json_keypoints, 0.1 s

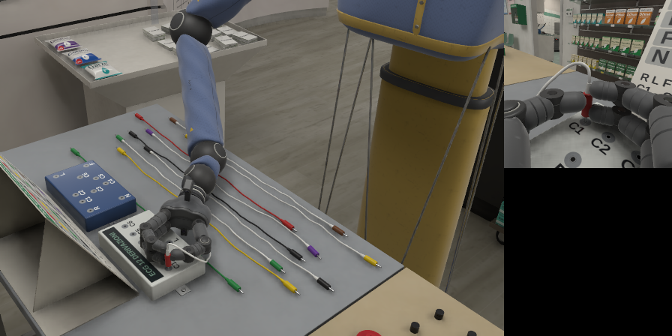R 835 -68 75, 84 54 -3, 54 -84 4, 3, tips 0 -14 159, 15 11 160, -15 12 160. Base. Camera 1382 607 836, -64 -55 -54, -67 75 3
{"arm": {"points": [733.6, -132.6, 78.0, 828.8, -58.8, 74.2, 840.9, -77.8, 75.2], "thumb": [0.0, -13.8, 158.6], "index": [15.2, 10.7, 159.9], "middle": [-15.2, 11.9, 160.0]}, "base": [0.0, 0.0, 0.000]}

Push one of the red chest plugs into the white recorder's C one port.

{"arm": {"points": [733.5, -132.8, 74.5, 829.4, -60.0, 70.7, 840.1, -76.9, 71.5], "thumb": [0.0, -5.7, 154.5], "index": [15.2, 5.4, 157.2], "middle": [-15.2, 5.1, 156.9]}}
